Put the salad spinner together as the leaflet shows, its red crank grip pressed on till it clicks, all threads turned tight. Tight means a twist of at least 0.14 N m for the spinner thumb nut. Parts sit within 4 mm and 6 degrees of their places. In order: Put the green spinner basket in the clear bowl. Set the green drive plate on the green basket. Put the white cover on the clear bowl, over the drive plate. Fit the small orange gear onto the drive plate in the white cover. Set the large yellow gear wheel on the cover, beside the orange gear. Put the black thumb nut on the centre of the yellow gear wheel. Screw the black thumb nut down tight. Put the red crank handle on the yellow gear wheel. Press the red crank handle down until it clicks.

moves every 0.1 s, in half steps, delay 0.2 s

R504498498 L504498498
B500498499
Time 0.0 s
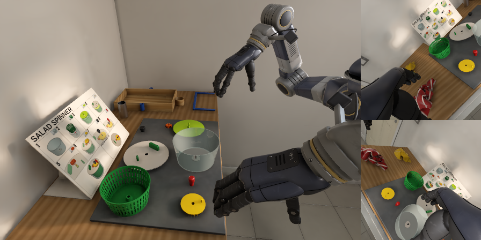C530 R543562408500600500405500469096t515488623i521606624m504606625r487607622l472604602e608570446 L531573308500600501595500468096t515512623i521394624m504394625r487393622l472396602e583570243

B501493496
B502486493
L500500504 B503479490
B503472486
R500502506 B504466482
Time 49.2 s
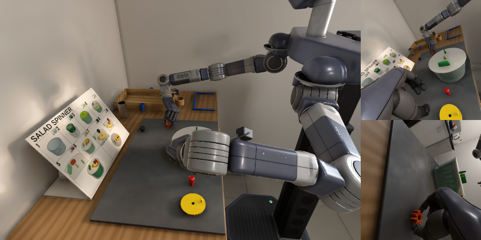C530 R480646495468589467572500430012t515528624i516567625m506544570r490540562l479539556e549588536 L506596360506596526542521412027t515474624i524432625m506432625r490460566l479461560e582578325

R528436448t501511497i501489497m500500497l500500498e508486523
R536436433m500500497r500501497l500501498e506486519
R540438423i501488497m500500497
R543442417t502513497m500500497r500501498l500501499
R543448415i502487497m500501498r500501498l500501499
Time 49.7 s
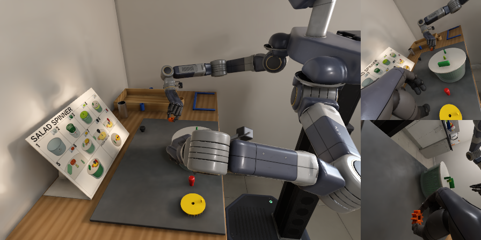C530 R487630482468589468572501430012t515528624i515567625m506544566r490540558l479540552e552585542 L506596360506596526542521412027t515474624i524432625m506432625r490460566l479461560e582578325

R545452415t501514496i502486496e489490489
R545456413m500501499r499501499l500501499e485486485
R545458411r499502499e482486478
R545462411e478486472
R545466413e478486470
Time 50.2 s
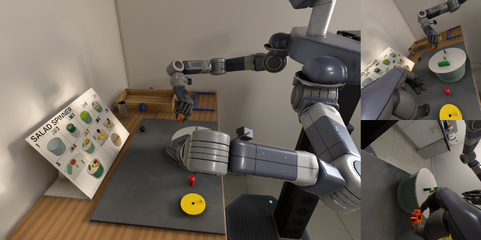C530 R499617458468589468572501430013t515528624i515567625m506545563r490542556l478541551e550582541 L506596360506596526542521412027t515474624i524432625m506432625r490460566l479461560e582578325

R543474417e479490466
R540482425e479490464
R535492435e483494466
R529502446e486498471
R521514462
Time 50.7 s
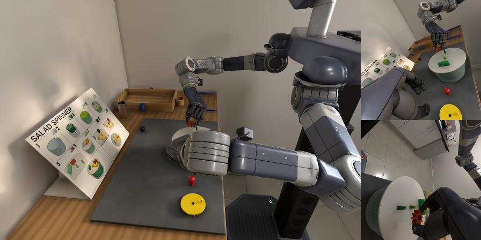C530 R510610435468589468572501430013t515528624i515567625m506545562r490543556l478542551e545579532 L506596359506596526542521412027t515474624i524432625m506432625r490460566l479461560e582578325

R516520477
R509514491
R504506500
hold
hold
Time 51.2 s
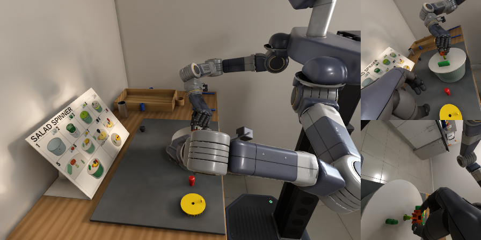C530 R514613427468589467572500430013t515528624i515567625m506545562r490543556l478542551e543580527 L506596360506596526542521412027t515474624i524432625m506432625r490460566l479461560e582578325

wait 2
R500506502502502498500t499514496
R500514502504502496500
R500518500504502498500
R502518500
R504518502
